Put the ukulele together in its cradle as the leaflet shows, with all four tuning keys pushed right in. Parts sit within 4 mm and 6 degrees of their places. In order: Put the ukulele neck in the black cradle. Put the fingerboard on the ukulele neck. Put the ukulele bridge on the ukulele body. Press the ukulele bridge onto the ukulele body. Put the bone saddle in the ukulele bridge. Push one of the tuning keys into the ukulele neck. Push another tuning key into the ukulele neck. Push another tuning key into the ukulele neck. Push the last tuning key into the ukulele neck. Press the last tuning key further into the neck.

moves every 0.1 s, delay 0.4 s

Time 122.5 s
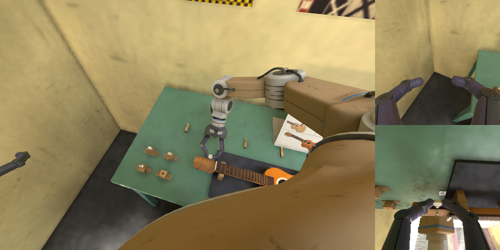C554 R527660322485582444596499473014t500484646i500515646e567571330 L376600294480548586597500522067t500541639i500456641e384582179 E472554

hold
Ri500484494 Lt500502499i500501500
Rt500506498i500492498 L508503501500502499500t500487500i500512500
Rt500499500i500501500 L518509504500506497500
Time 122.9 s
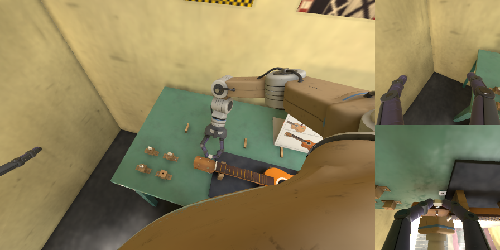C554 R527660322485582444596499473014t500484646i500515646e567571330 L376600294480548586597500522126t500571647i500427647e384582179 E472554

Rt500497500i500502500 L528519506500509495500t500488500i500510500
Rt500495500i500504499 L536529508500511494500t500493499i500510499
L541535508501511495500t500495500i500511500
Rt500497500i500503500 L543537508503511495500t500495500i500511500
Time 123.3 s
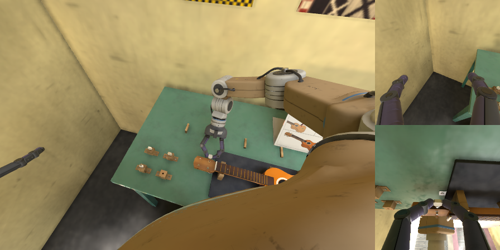C554 R527660322485582444596499473015t500484646i500516647e567571330 L378602295483548586598499520117t500567647i500433647e385583180 E472554

Rt500498500 L544537508504511496500t500495500i500511500
L544537507504510497500t500493500i500511500
Ri500501500 L545536506505509499500t500493500i500511500
L546535505506509500500t500492500i500512500
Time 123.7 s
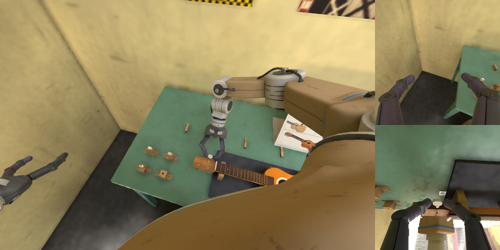C554 R527660322485582444596499473024t500479646i500520646e567571330 L395617299502547588599490503092t500556646i500447647e394592181 E472554

R500498498 L547534504507508500500t500492500i500512500
L548532504507508501500t500492500i500512500
R500493499 L549531504507507502500t500493500i500512500
R501485499e506490505 L549530504507506503500t500489500i500506500
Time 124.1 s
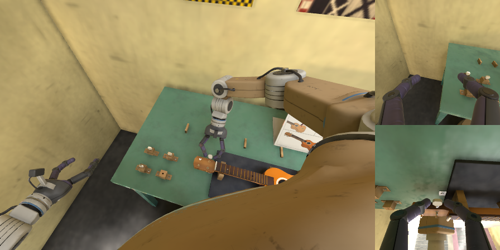C554 R527660322485582444596499473026t500478646i500521646e567571330 L411630302514542590599488491074t500549646i500458647e403599182 E472554

R499476499500502499500e511482507 L545528503507505504500t500488500i500506500
R496468498499506498500e513478508 L539524502507505504500t500488500
R489469495496515496500e512481506 L531520502505504504500t500499500i500505499
R482477490492525493500e511489502 L521515503503502503500t500496499i500509498
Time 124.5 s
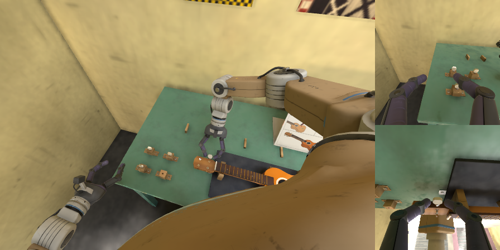C554 R527657322485582445596499473027t500478646i500521646e569569331 L434646304524532592597493478048t500538646i500473647e419606186 E472554

R476483488490531491500e510498499 L513510502i500503499
R476486489489533490500 L505503500t500493499i500505499
R478487492488534490500 Lt500499500i500497500
R479486495487534490500 Lt500499501i500496501
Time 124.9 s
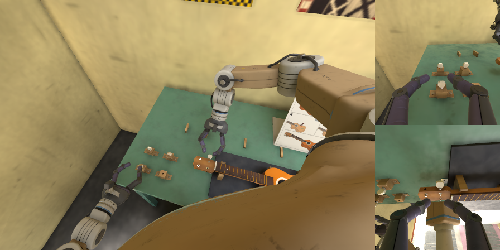C554 R523647321481581445591493459027t500478646i500521646e573563333 L447654306527527593596499472036t500529646i500477647e425609190 E472554

R482486497487532491500 Li500495501
R483486498486533490500
R485486500485533490500 L499499499501500500500
R486485502484532491500
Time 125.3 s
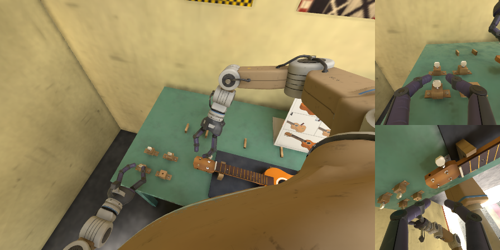C554 R513641318466576445560473425027t500478646i500521646e578564332 L449656306527526593596500472028t500525645i500480646e427609192 E472554

R488485504483531492500
R490485505483531492500
R493484507482531492500
R495483508481531492500
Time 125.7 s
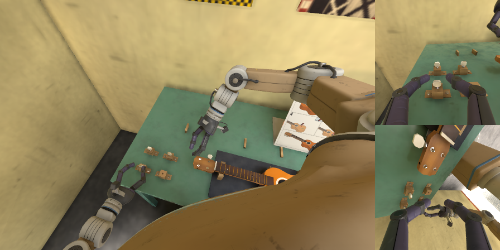C554 R506636318451571450516450415027t500478646i500521646e584566329 L449656306527526593596500472032t500525646i500476646e427609192 E472554

R496483510480530493500
R496483510480530494500
R498482511480530494500
R501482512480529495500
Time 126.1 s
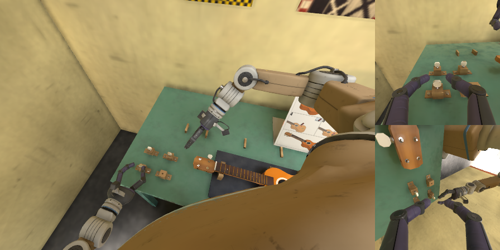C554 R502630321438566457473431432027t500478646i500521646e590568325 L449656306527526593596500472032t500525646i500476646e427609192 E472554

R503481513478529496500
R504481513478529496500
R505481514477529497500
R506480514477529498500
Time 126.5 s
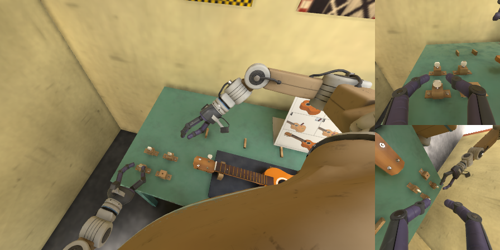C554 R501623327428562468445421472027t500478646i500521646e596568322 L448656306527526593596500472032t500525646i500476646e427609192 E472554

R508480514477529499500
R510480514477528500500
R512480514476528501500
R512480513477528502500
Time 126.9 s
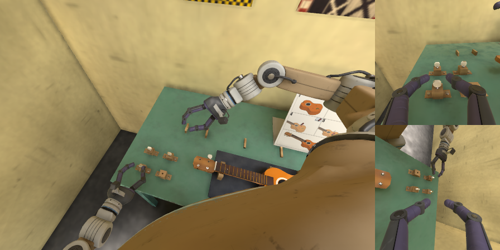C554 R502615333421558481439424523027t500478646i500521646e603567318 L448656306527526593596500472032t500525646i500476646e427609192 E472554

R513479513476528502500
R514478512476528504500
R515477512476527505500
R515477511476526506500
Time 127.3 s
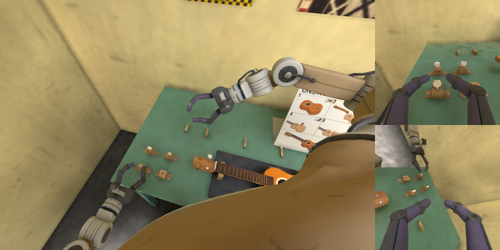C554 R507607340416554495458440568027t500478646i500521646e611562313 L448656306527526593596500472032t500525646i500476646e427609192 E472554

R515478510477525507500
R514480507480523507500
R512483505483519506500
R509487504487514505500
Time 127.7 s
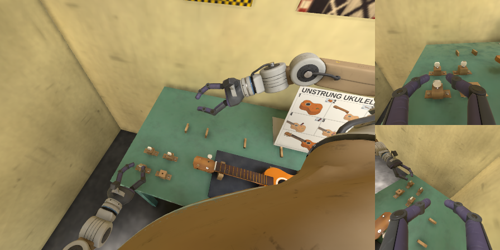C554 R513598346415551511493467594027t500478646i500521646e618553309 L448656306527526593596500472032t500525646i500476646e427609192 E472554

R505492502492509504500
hold
hold
hold
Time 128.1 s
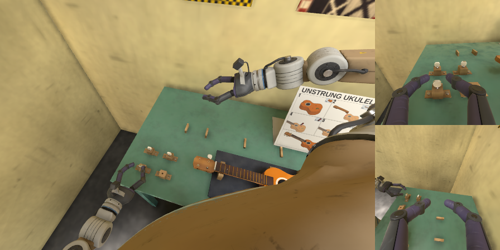C554 R519591350416548524524495597027t500478646i500521646e622538306 L448656307527526593596500472032t500525646i500476646e427609192 E472554

R500498498
hold
L499499498
L498499498
hold
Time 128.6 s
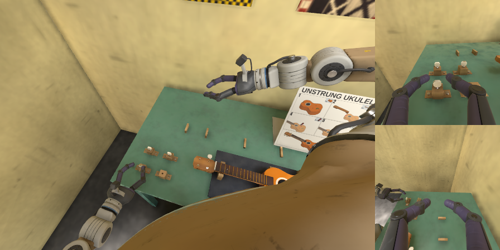C554 R520590351416547526530500595027t500478646i500521646e623534305 L448656307527526593596500472032t500525646i500476646e427609192 E472554

hold
L500500500
L501508503500501500500
L501516506
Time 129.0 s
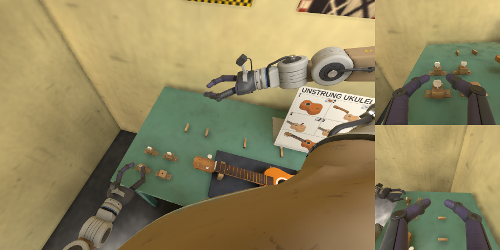C554 R520590351416547526530500596027t500478646i500521646e623534305 L448656306527526593596500472032t500525646i500476646e427609192 E472554

L501517508
L501514507
L501508503
hold
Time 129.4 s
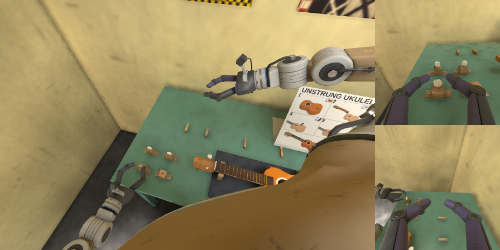C554 R520590351416547526530500596027t500478646i500521646e623534305 L448657307527526593596500472032t500525646i500476646e427609194 E472554

hold
hold
Lt500494500i500505500
hold
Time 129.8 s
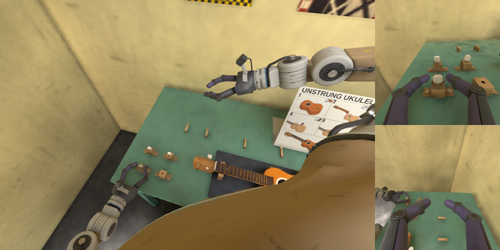C554 R520590351416547526530500596027t500478646i500521646e623534305 L449663310528526593596500471032t500525646i500476646e428610200 E472554

Lt500494500
Lt500494500i500505500
Lt500494500i500505500
Lt500494500i500505500
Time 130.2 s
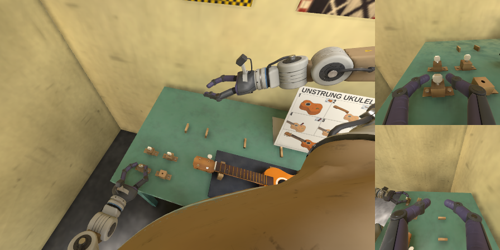C554 R520590351416547526530500596027t500478646i500521646e623534305 L449664310528526593596500471027t500522646i500478647e428610200 E472554

Lt500497499i500504499
Lt500493496i500511495
Lt500488494i500518492
Lt500487494i500519491
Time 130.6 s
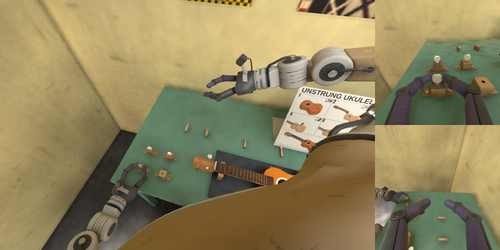C554 R520590351416547526530500596027t500478646i500521646e623534305 L449664310528526593596500471018t500516647i500482647e428610200 E472554

L500498499i500519492
L500494499t500487495
L499490499
L499486498
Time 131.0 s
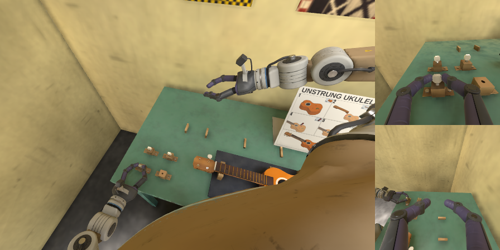C554 R520590351416547526530500596027t500478646i500521646e623534305 L449664310528526593596500471015t500515646i500484646e428610200 E472554

L500483498
L500475499
L500466499e493498487
L499460499
